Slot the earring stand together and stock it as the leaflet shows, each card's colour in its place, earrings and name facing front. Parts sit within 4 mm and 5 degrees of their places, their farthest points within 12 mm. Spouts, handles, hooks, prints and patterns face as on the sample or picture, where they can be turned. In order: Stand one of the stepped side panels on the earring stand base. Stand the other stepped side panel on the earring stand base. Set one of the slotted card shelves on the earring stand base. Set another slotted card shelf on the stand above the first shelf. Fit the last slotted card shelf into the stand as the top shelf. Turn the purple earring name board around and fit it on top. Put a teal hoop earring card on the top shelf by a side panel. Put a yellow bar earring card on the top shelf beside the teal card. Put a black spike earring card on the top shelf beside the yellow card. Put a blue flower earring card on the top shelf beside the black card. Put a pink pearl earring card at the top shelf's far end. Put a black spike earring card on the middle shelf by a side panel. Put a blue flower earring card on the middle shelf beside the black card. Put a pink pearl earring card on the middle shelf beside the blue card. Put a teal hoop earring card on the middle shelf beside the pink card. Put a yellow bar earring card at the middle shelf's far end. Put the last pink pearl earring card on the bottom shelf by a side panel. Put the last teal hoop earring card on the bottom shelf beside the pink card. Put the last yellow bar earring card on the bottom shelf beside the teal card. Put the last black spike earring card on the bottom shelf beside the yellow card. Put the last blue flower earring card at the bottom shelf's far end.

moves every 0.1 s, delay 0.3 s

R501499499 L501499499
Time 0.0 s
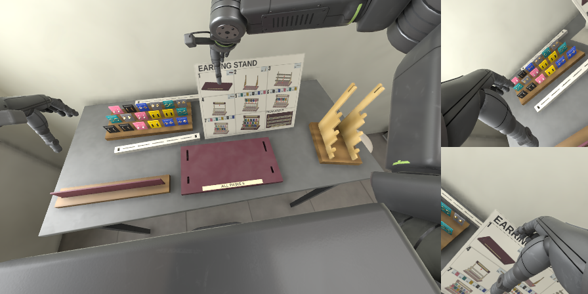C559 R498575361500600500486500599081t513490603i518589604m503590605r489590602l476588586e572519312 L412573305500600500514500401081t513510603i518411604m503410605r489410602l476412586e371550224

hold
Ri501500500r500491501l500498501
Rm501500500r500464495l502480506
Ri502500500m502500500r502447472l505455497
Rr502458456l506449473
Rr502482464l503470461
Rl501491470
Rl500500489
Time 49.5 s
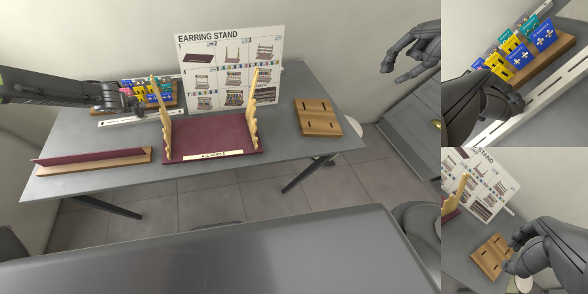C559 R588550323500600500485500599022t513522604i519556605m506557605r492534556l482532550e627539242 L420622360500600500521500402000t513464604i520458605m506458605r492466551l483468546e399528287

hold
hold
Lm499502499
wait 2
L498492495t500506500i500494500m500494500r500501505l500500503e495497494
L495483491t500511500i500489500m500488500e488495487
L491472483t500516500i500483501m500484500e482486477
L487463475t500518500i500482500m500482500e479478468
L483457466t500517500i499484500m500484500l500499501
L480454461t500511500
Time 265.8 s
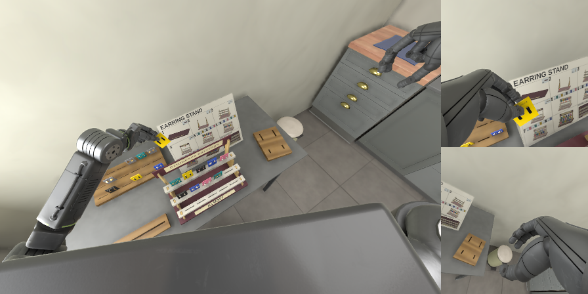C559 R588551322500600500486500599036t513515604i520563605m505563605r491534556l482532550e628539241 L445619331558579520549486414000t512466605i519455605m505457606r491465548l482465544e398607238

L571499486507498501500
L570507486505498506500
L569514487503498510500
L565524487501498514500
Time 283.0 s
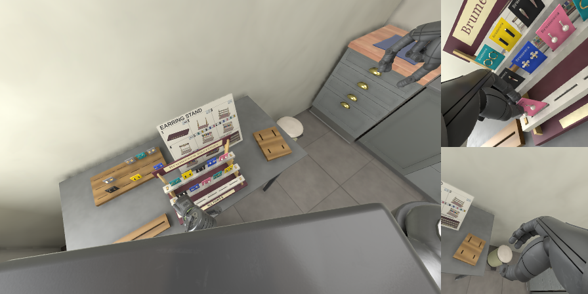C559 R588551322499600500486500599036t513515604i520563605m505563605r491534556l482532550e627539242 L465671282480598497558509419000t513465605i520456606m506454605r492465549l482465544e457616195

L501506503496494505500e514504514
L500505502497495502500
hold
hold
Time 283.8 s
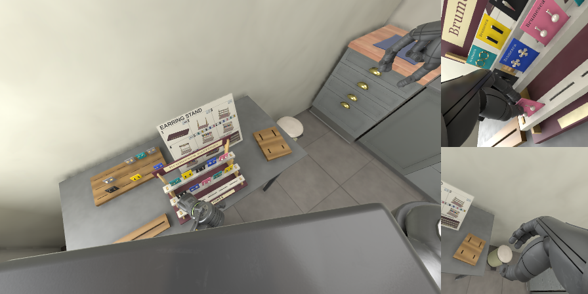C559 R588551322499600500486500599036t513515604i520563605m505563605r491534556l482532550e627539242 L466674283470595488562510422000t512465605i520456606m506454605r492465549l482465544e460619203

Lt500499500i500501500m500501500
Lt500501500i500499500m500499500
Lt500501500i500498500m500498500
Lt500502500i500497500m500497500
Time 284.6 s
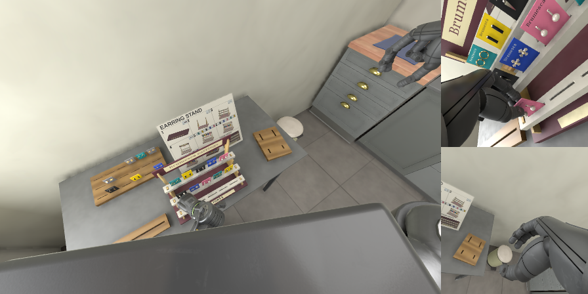C559 R588551322499600500486500599036t513515604i520563605m505563605r491534556l482532550e627539242 L466674283470595488563510423003t512468605i520454606m506451605r492465549l482465544e461619203

Lr500500503
Lr500500502l500500501
Lt500500499l500500501
Lr500500502l501500502
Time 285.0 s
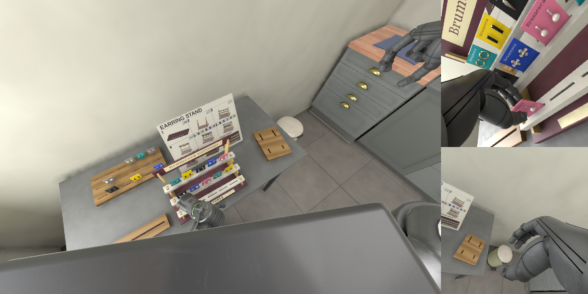C559 R588551322499600500486500599036t513515604i520563605m505563605r491534556l482532550e627539242 L466674283470595488563510423018t513476605i520445606m506445605r492466552l482466547e460619203

hold
Li500501499
L499500499501500501500
L499500499503499502500
L500500499505498504500
L500500499507498505500
L500500499508497505500
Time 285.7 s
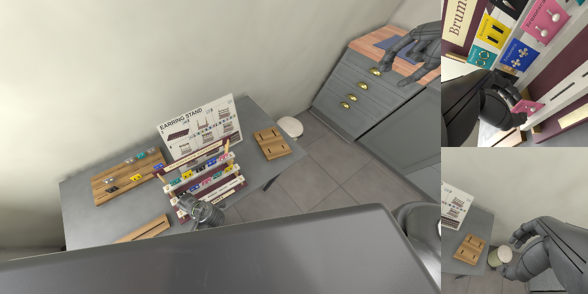C559 R588551322499600500486500599036t513515604i520563605m505563605r491534556l482532550e627539242 L466674283470595488563511423019t513477604i520445605m506445605r492466555l482467550e460619203

L500499499508498505500
L500495498508498505500
L500491498507499505500e503497495
L500488498506500504500e504496493
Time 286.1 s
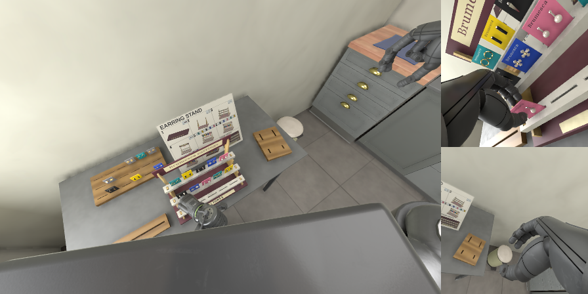C559 R588551322499600500486500599036t513515604i520563605m505563605r491534556l482532550e627539242 L466674283465594495564520426019t513477604i520445605m506445605r492466555l482467550e461619202

L499487498506500504500e504496493
L498486498506500504500e502496493
L492483498505501502500e495497491
L481479497503501498500
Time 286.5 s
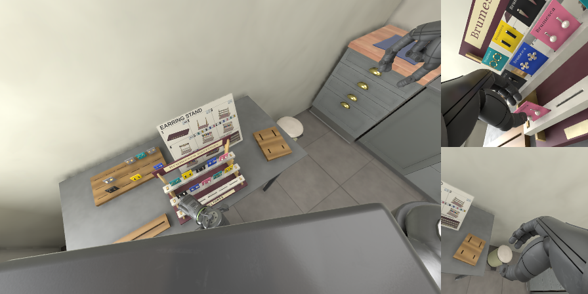C559 R588551322499600500486500599036t513515604i520563605m505563605r491534556l482532550e627539242 L466671283461592501564528428019t513477604i520445605m506445605r492466555l482467550e461618201

L467476497501502494500e483493478
L453472497499502492500e487488472
L442470500498503491500e484488475
L437469504498503490500e476493483
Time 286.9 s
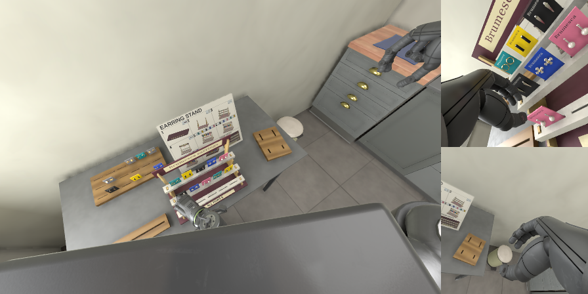C559 R588551322499600500486500599036t513515604i520563605m505563605r491534556l482532550e627539242 L463665282460591506563533429019t513477604i520445605m506445605r492466555l482467550e460617198

L436470511498503490500e466500496
L437473519498504489500e460507510
L440478529498504490500e458513525
L445485539497504490500
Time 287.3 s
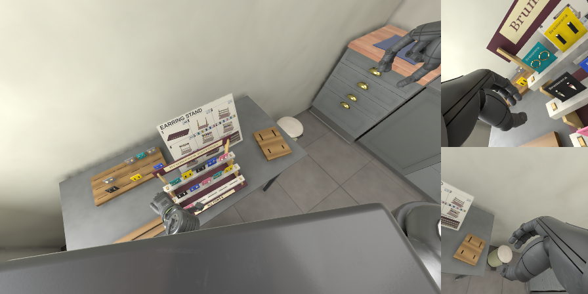C559 R588551322499600500486499599036t513515604i520563605m505563605r491534556l482532550e627539242 L445656283471595505564523427019t513477604i520445605m506445605r492466555l482467550e454614190

L452493548497504491500
L460501556496504492500
L467508560497504494500
L472513562497503495500
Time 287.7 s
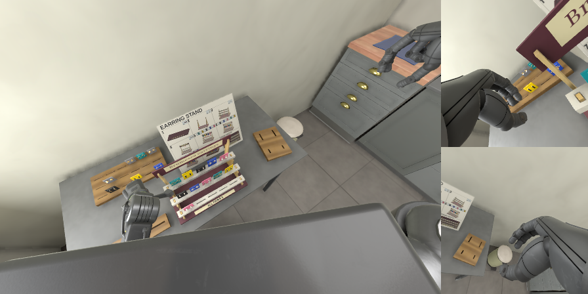C559 R588551322499600500486499599036t513515604i520563605m505563605r491534556l482532550e627539242 L428650291481598503563515424019t513477604i520445605m506445605r492466555l482467550e441618196

L475518562498503496500
L477522562499504496500e483501560
L476525560500504496500e483497557
L475527558500504496500
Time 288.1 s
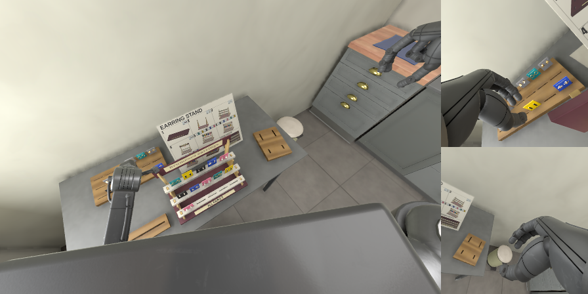C559 R588551322499600500486500599036t513515604i520563605m505563605r491534556l482532550e627539241 L416653312489599499560506420019t513477604i520445605m506445605r492466555l482467550e432623216

L472530554501504496500
L471532550501504496500
L470533542502504496500
L473532533502504497500
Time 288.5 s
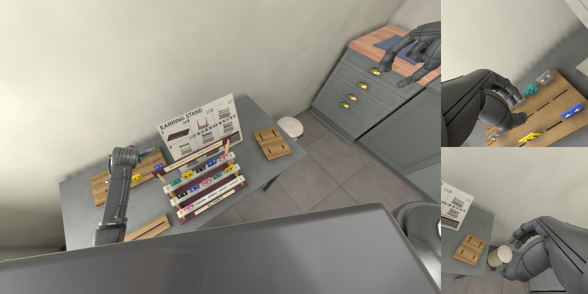C559 R588551322499600500486500599036t513515604i520563605m505563605r491534556l482532550e627539241 L409660330493600498557502418019t513477604i520445605m506445605r492466555l482467550e427623236

L478530522502503497500
L486526512
L492520505501502498500
L497513501
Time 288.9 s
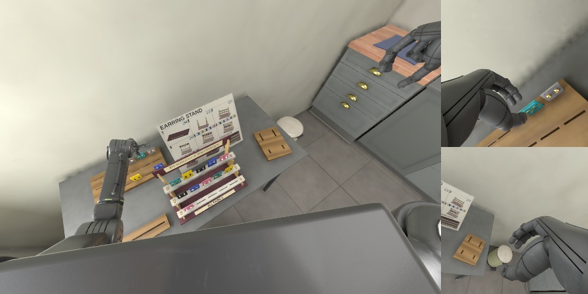C559 R588551322499600500486500599036t513515604i520563605m505563605r491534556l482532550e627539241 L399671346498600499553500415019t513477604i520445605m506445605r492466555l482467550e423619251

hold
hold
hold
hold
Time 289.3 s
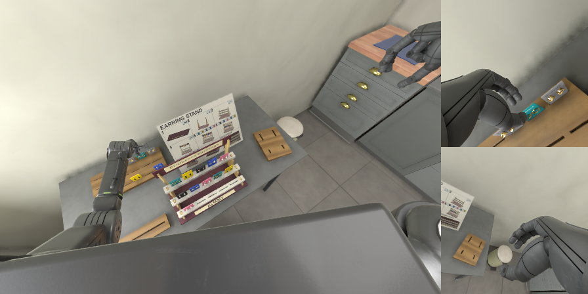C559 R588551322499600500486500599036t513515604i520563605m505563605r491534556l482532550e627539241 L396677349500600500551500414019t513477604i520445605m506445605r492466555l482467550e422616256

hold
hold
hold
L500499498
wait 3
L499505499t500496500i500504500m500505500
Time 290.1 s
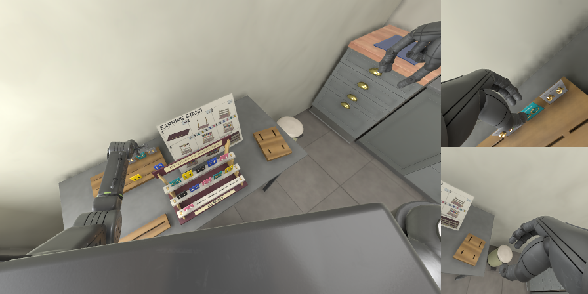C559 R588551322499600500486500599036t513515604i520563605m505563605r491534556l482532550e627539241 L396678349500600500551500414019t513477604i520445605m506445605r492466555l482467550e422616256

L499510499500499501500
L499514499t500496500i500504500m500506499
L500514498t500497500i500504500m500506499
Lt500497500i500504500m500505500
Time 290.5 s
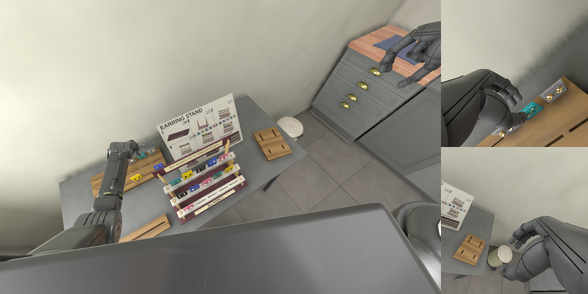C559 R588551322499600500486500599036t513515604i520563605m505563605r491534556l482532550e627539241 L396678348500600500551500414015t513475604i520447605m506448606r492466555l482467550e422616256

L499504499t500497500i500504500m500504500
L499501499t500496500i500504500m500504500
Lt500496500i500505500
Lt500496500
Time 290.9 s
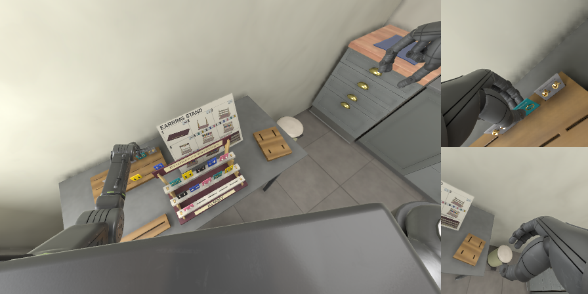C559 R588551322499600500486500599036t513515604i520563605m505563605r491534556l482532550e627539241 L396682348500600500552500414006t513471604i520452605m506454605r492466555l482467550e423616258

Lt500498499i499501499
Lt500493497i499501498m499504498r500500498l500500498
L499499499i499501499
L499493499i500503500m499505498r500500498l500500498
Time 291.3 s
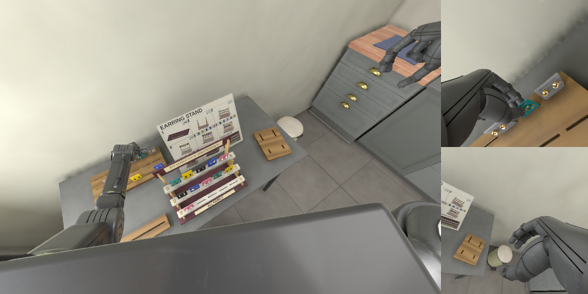C559 R588551322499600500486500599036t513515604i520563605m505563605r491534556l482532550e627539241 L396683348499600500552500414000t513469605i520456606m506456605r492466555l482467550e423616258

L499485499r500500498l500500498
L500475498i499503499r500500498
L500467497r499500498l500500498
L501455494501500499500
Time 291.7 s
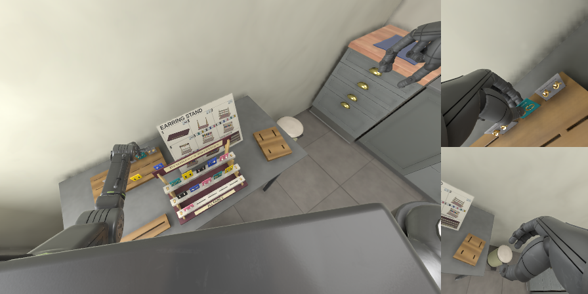C559 R588551322499600500486500599036t513515604i520563605m505563605r491534556l482532550e627539241 L396682348499600500552500414000t513467604i520456605m505457605r492466553l482467548e423616258

L502445491501501498500r500500498l500499498
L504438485502501497500
L505435480502502496500
L508435475502502495500r500499499l500499499
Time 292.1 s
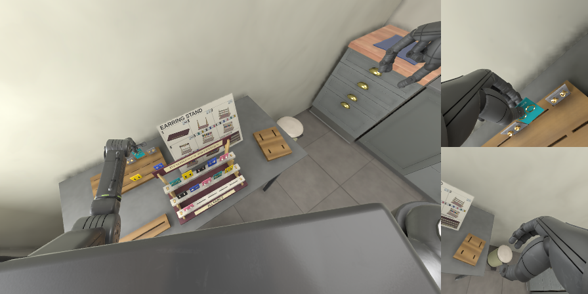C559 R588551322499600500486500599036t513515604i520563605m505563605r491534556l482532550e627539241 L396670348500600501552501414000t513468604i519456605m505458605r491466551l482467546e421617254

L510437471502503494500e484498477
L513439467502503493500e477494475
L515441463502504491500e462485471
L518445460502505489500e444471466
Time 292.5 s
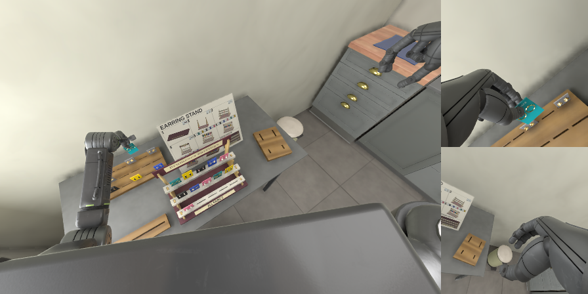C559 R588551322499600500486500599036t513515604i520563605m505563605r491534556l482532550e627539241 L399649342504600503550501414000t513468604i519456605m505458605r492465549l482465544e417618247

L523449458501507487500e437460464
L529455456500508484500e440454464
L534460455499509482500e448451465
L540467456498510480500e456451467
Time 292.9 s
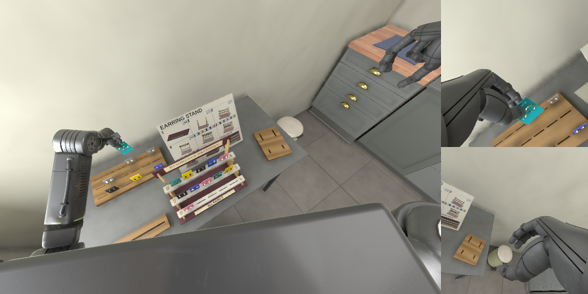C559 R588551322499600500486500599036t513515604i520563605m505563605r491534556l482532550e627539241 L404630330513599506547499412000t513468604i519456605m505458605r492465549l482465544e407614237

L546474458497511478500e463451470
L552485461496511478500e472457477
L557494465495511478500e485475483
L560505471495510480500e500497491
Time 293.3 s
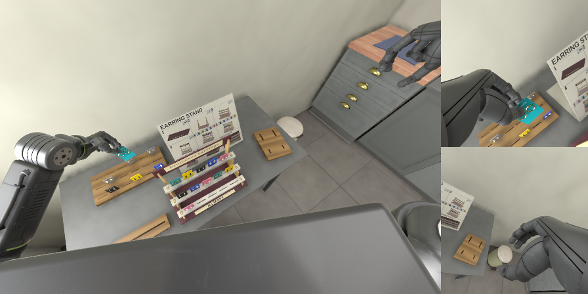C559 R588551322499600500486500599036t513515604i520563605m505563605r491534556l482532550e628539242 L416617316532595504537491407000t513468604i519456605m505458605r492465549l482465544e389599225

L561514476495508483500
L561524481496506488500
L560531485
L558536487499501499500
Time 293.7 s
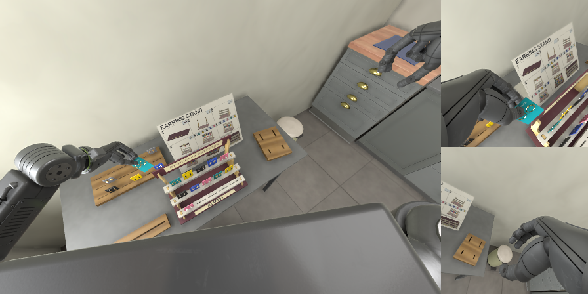C559 R588551322500600500486500599036t513515604i520563605m505563605r491534556l482532550e628540242 L435616305552585494522480405000t513468604i519456605m505458605r492465549l482465544e383590219

L556540488500498504500e549548499
L552543487501494510500
L548545487503491514500
L541542486504489518500
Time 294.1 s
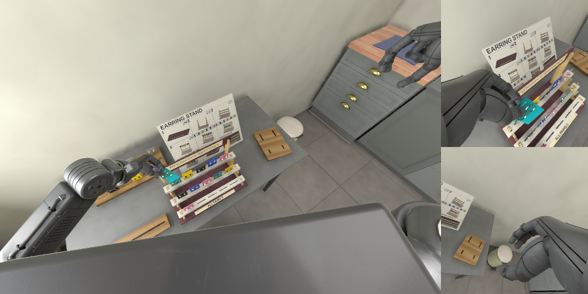C559 R588551322500600500486500599036t513515604i520563605m505563605r491534556l482532550e628539241 L454626300557581490518476405000t513468604i519456605m505458605r492465549l482465544e391600220

L534540486505489520500
L527537485506489520500
L522536486507488520500t499494498i500502499m500504497r500499499e558514471
L517536485507489520500e564509464
